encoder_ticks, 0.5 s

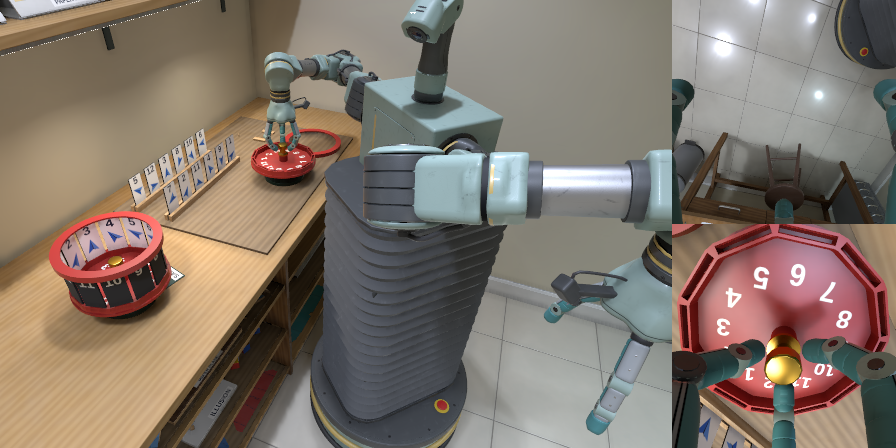R joints 107 113 -96 139 -132 126 92, 192 -471 124, 0 0 -100, 34 94 0, 35, tips 0 -25 146, 22 12 146, -22 13 147. L joints 116 22 59 102 -72 -129 2, 164 587 340, 0 0 -100, 0 -100 0, 142, tips 0 82 147, 71 -41 147, -71 -41 147. Torso joints 319. Base. Camera 587 713 759, -36 -71 -61, -90 43 3
3262,3331,951,3624,549,3478,3093,35,0,-25,146,22,12,146,-22,13,147,3364,2299,2723,3213,1232,576,2073,142,0,82,147,71,-41,147,-71,-41,147,319,0,0,2048

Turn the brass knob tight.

3148,3328,1017,3624,600,3388,2501,35,0,-25,147,22,12,146,-22,13,147,3360,2299,2726,3217,1234,578,2070,142,0,82,147,71,-41,147,-71,-41,147,322,0,0,2048
